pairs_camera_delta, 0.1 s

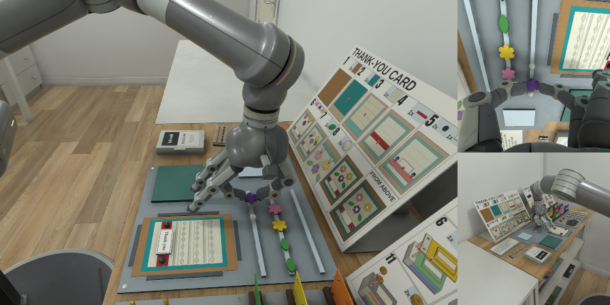R 43 91 571, -6 82 57, -100 0 -10, 20, tips 0 -25 158, 30 114 165, 0 19 161, -30 111 168. Base. Camera 436, 2 -82 -57

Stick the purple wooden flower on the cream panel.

position x=-53 y=+22 z=-33 rotation rx=-0.1 ry=-0.2 rz=+0.3 grip=-15 thumb thumb_x=+0 thumb_y=+3 thumb_z=-2 index index_x=+0 index_y=-5 index_z=+4 middle middle_x=+0 middle_y=-4 middle_z=-3 ring ring_x=+0 ring_y=-3 ring_z=+2 | base forward=+0 left=+0 turn_left=+0.0
